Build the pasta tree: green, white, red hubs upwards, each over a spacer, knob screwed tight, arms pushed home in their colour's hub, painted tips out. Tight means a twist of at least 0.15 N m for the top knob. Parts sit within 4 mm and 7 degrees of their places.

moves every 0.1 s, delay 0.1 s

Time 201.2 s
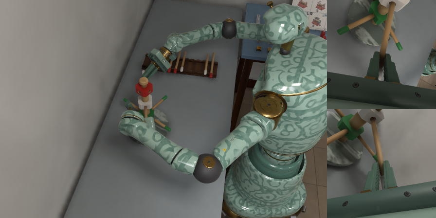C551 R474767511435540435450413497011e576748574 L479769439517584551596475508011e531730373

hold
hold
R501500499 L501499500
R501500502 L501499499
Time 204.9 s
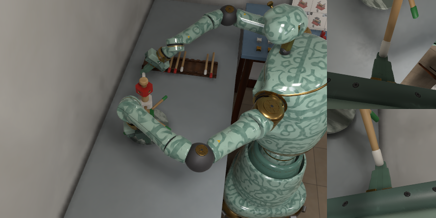C551 R470770522429570494430429496000e569721563 L481771427524597505596475509000e525725380

L501498509
hold
hold
hold
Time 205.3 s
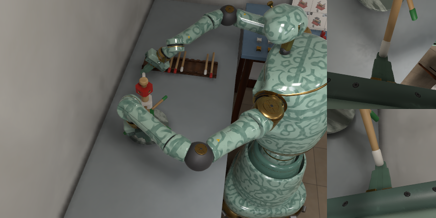C551 R470770522429570495430429496000e569721562 L481771428524597505597475509000e524725381

R502500491 L501499503
R501500500 L501499499
R502502506497499499500 L501498494
R504504512495505498525 L503497487501499500525
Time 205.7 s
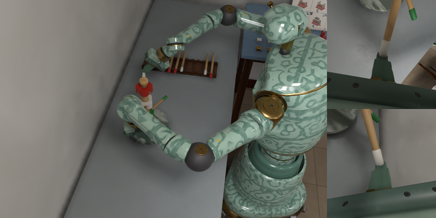C551 R470770522429570492430429496000e569721563 L481771427524597506597475508000e525725381

R509509517489515494500 L508493476500498502500
R513515521483524491500 L511488467500497503500
R518520520480532490500 L512481467501497503500
R521523519479536489500 L509475473501496504500
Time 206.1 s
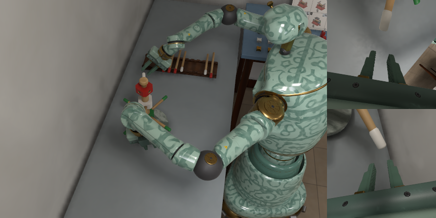C551 R474776530435576496427439530025e571723568 L484767415521597507597478511025e531725373

R524522513480538490500 L501469491500496505500
R527522507481540491500 L494466509500496505500
R529522502483541492500 L494472521500495504500
R530521499484542493500 L500484528501495504500
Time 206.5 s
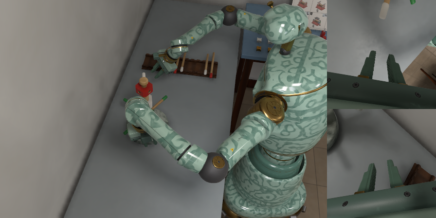C551 R486786535448585506454466582025e572727571 L484754414513599509597485517025e534723370

R530520497485542494500 L512503530501496505500
R531520497487543495500 L523519531501496505500
R531520496489544496500 L529528531502496504500
R530520496490544497500 L530531531502495504500
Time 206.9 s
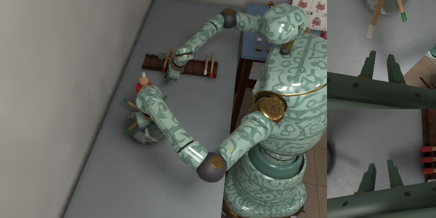C551 R499796533462591516514488598025e572731571 L490757427506599511597492524025e533724371

R528518496492544499500 L531532531502495504500
R524513496494544499500 L532531531502496504500e501504499
R513503494496543500500 L530529529502496504500
R502493492498541501500 L527527526502496504500
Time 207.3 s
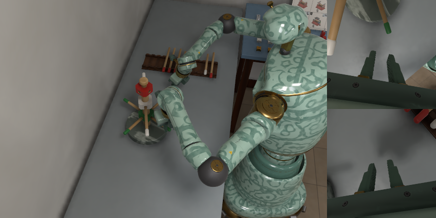C551 R510803531478594525573498568025e571736569 L504771441498599513595498530025e535727369

R496490492499530501500 L520520519502497503500
R495491495499519501500 L512512512
R497494498500509501500 L506505506
L502501502501500500500
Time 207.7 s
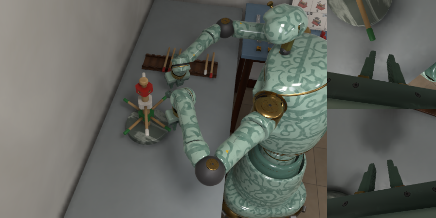C551 R508799529488595530594501534025e568736560 L511779449494599514594501534025e533729371

hold
hold
B500500499
B499501492
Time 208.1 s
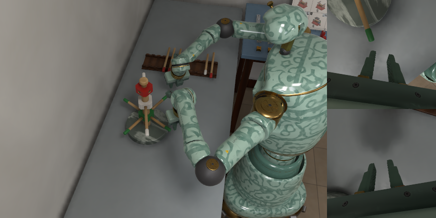C551 R508799529488594531594501533025e567735559 L511779449494599515594501534025e533729371

B498504480
B496507466
B495509453
B494511442
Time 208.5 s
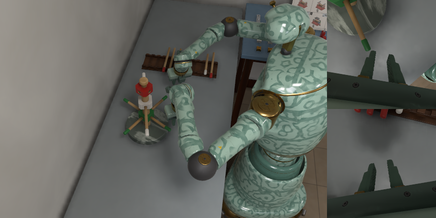C551 R513799536491594532597501526025e573735561 L510779456495599516596501526025e528729375

R501500500 B494513435
B493514430
B493513429
B493513431
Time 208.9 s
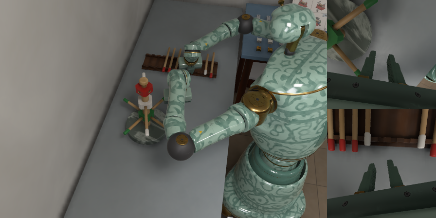C551 R530799554497594533600501506025e592736567 L510779477498599516600501506025e511729393

B494512435
B494511443
B495509454
B496506466
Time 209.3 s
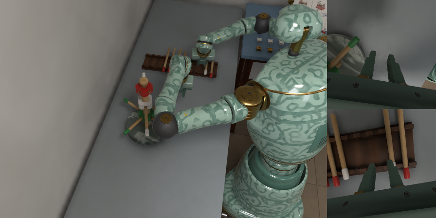C551 R548799568504594533599501487025e613736568 L514779496502599516599501487025e499729414

B498504480
hold
L500500499
hold
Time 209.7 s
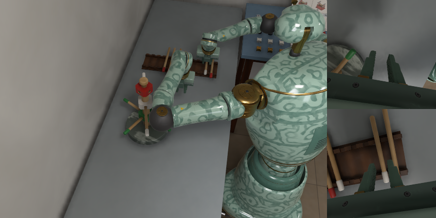C551 R553799571505594532598501481025e620736567 L515779501502599516598501482025e495729422

hold
hold
hold
L501494506
R501499498 L501487513
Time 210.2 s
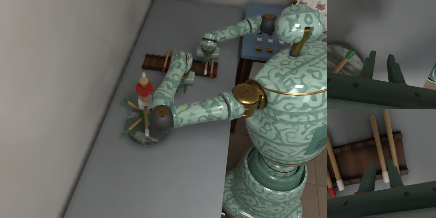C551 R553799571505594533598501482025e620736567 L515779500502599516598501482025e495729422

R502500497 L502477525
R503500496 L503467535
R504499495 L503462540
R505499494 L503461543
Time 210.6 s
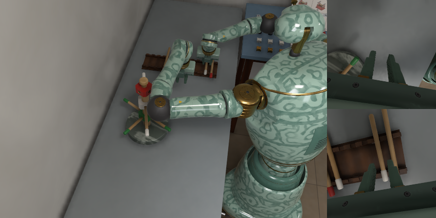C551 R554799569505594533598501482025e620735568 L516769511503599516598500482025e493726434

R506499492 L503464545
R507500491 L504471547
R507500490 L504485549
R508499489 L503501550
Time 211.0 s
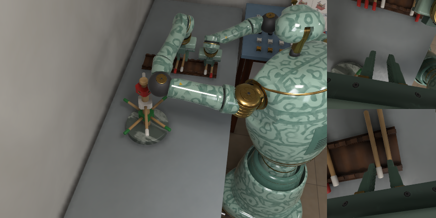C551 R556799566505594533598501482025e621735569 L517754531503599516598500482025e494717456

R508499488 L502521545
R507500488 L502536539
R507500489 L502545534
R507499490 L502550532
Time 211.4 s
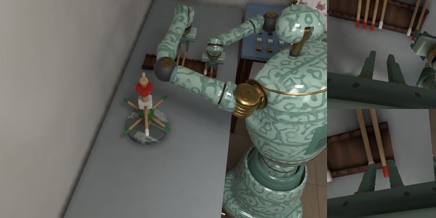C551 R559799561505594533598501482025e622735569 L519761551503599515598500482025e499719474

R506499492 L502552531
R505499493 L501552530
R504500494e499494500 L501549529
R503500495e499492499 L502545527
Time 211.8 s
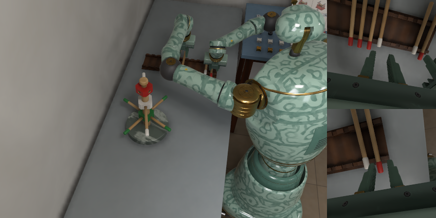C551 R562799557505594533598501482025e623735570 L519783566502599515598500482025e505731486

L501534520
R501499498 L500521511
L500511504
L500503501
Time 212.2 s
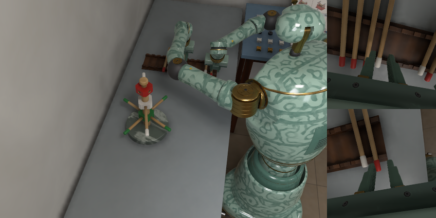C551 R562799556505594532598501481025e622733570 L520798575502599516598501482025e512739494

R501499499
hold
L500501499
L500507499
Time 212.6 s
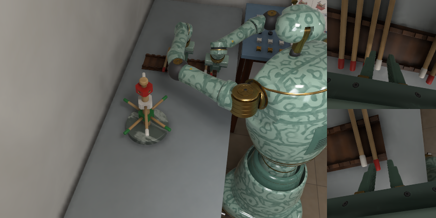C551 R562799556505594532598501482025e622733570 L520799575502599516598501482025e512739494

L500514499500499500500
L501520500
L501523500
L501518499
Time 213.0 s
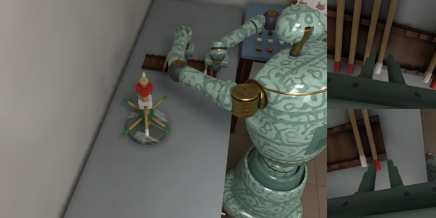C551 R562799556505594532598501482025e622733570 L520805575502599516598501483025e513743495

L500509500
L501503500
hold
hold
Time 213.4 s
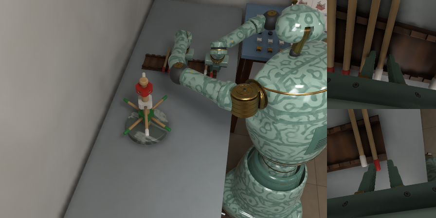C551 R562799556505594532598501482025e622733570 L520810575502599516598501483025e514746495

L500499499500500500475
hold
hold
hold
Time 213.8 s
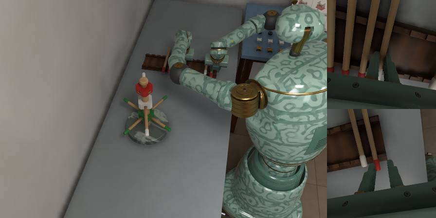C551 R562799556505594532598501482025e622733570 L520810575502599516598501483011e514746495

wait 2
R498499503 L500494500
R495499508 L500488499
R490500515 L496478496
R486500521 L489470492
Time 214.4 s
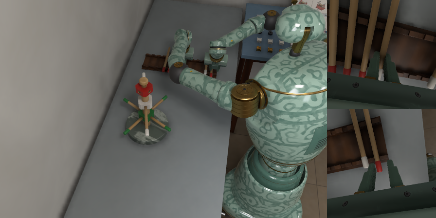C551 R561799558505594532598501482025e622733570 L520808575502599516598501483011e513744495

R485499523 L475475483
R485499522 L464486476
R489499517 L467494477
R493499510 L478498484
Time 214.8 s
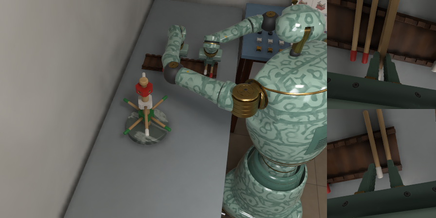C551 R555799568506595532598500481025e620733568 L510798568502599516598501483011e506739487

R497499504 L489499492
R500499501
R501499500500501500500
hold
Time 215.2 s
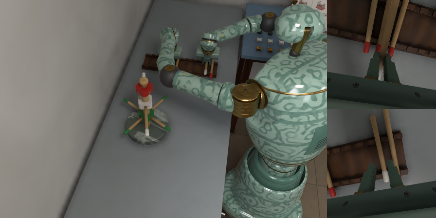C551 R553799571505594532598501482025e619733567 L503798564502599516598501483011e504738483

hold
R500507500
R501514500500499500500
R501520499
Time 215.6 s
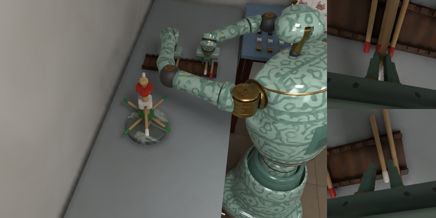C551 R553800571506594532598501481025e619734567 L503797564502599516598501483011e504738483

R500523499
R500518500
R501510500
R501504499
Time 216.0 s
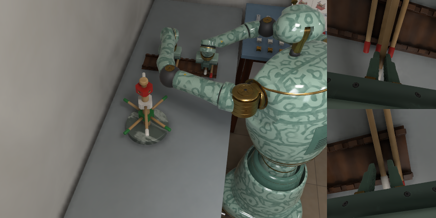C551 R553809571506595532598500482025e619740566 L503798564502599516598501483011e504738483

hold
hold
R500499499500500500475
hold
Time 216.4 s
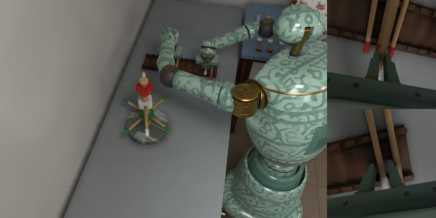C551 R553810571506595532598500482025e619741566 L503798564502599516598501483011e504738483

hold
hold
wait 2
R500498500 L500490500
L500479500
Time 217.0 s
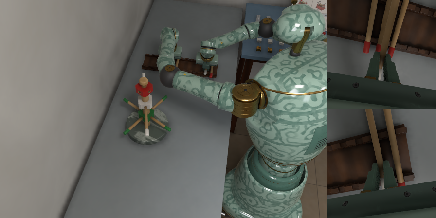C551 R553810570506595532598500482011e619741566 L503797564502599516598501483011e504738483

R501495500 L501462500501502500500
R501493499 L501448500503504501500
R501489499 L501440501507511502500
R501486499 L501438502512518503500
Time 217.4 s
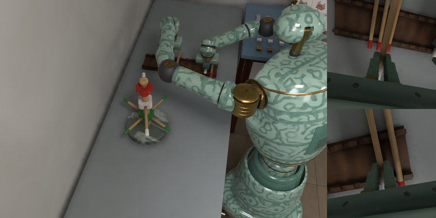C551 R553808571506595532598500482011e619739566 L503779564502598520597503478011e502730482

R500484500 L501436503516523505500
R500483500 L501436503518525506500
R500484500 L501438504518524508500
R501487499 L501443504517522509500
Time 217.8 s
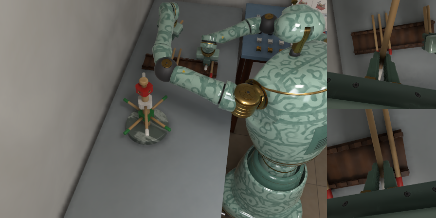C551 R553801571506595532598501481011e619735567 L504750566505591542583520448011e499720474

R501491500 L501456502513516508500
R500494500 L500473501508510505500
L500487501
L500496500501501500500
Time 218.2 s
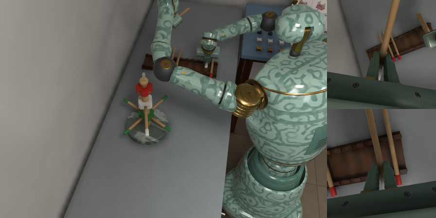C551 R553798570506595532598500482011e619732567 L504734567506583556567538436011e498715469

hold
hold
hold
L501500500
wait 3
B499501500
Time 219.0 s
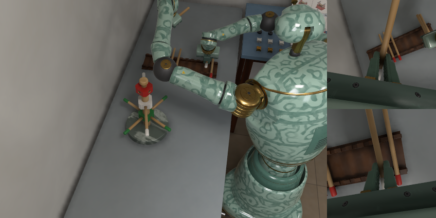C551 R553798570506595532598500482011e619732567 L504734567507583556567538436011e498715469

B495505500
L501499499 B489511500
B483517500
B478522500
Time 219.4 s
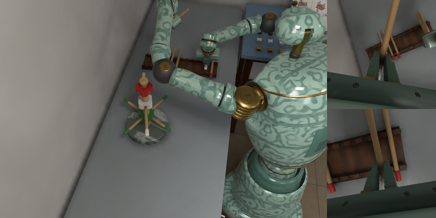C551 R552798566506595532598500481011e619732564 L503734563507583556567537436011e498715466

B474527500
B470531500
B467533500
B465535500
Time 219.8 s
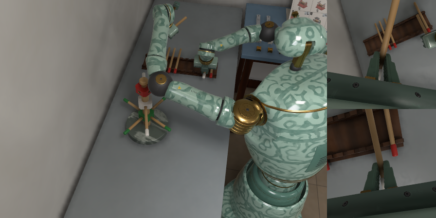C551 R548798549506595532598500482011e615732548 L499734545507583556567537436011e494715450

R501499500 B464537500
B464538500
B464537500
B465535500
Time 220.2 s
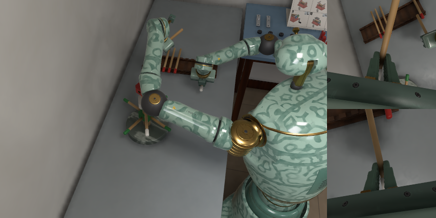C551 R543798526506595532598500482011e610732526 L494734523507583556567538436011e489715428

B468533500
B471530500
B475526500
L501500500 B479521500
